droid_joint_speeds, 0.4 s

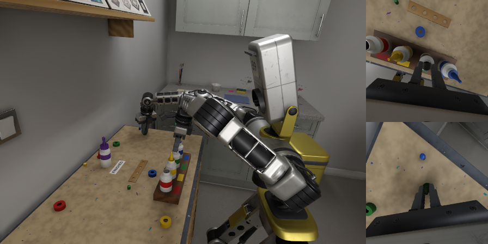R joints 102 42 -114 50 -82 78 -123, 592 -426 917, 12 -14 -98, -76 -65 0, 13. L joints 127 -5 -107 85 -61 75 -99, 392 -100 1015, 18 -1 -98, -2 -100 0, 22. Torso joints 350. Base. Camera 362 685 1481, 1 -91 -40, -100 -4 6

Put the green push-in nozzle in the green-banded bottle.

[0.11, 0.03, -0.01, 0.14, -0.02, 0.08, 0.14, 0.92, 0.17, 0.29, 0.07, 0.10, 0.16, 0.18, -0.17, 0.80, -0.001, 0.000, 0.000, 0.000]
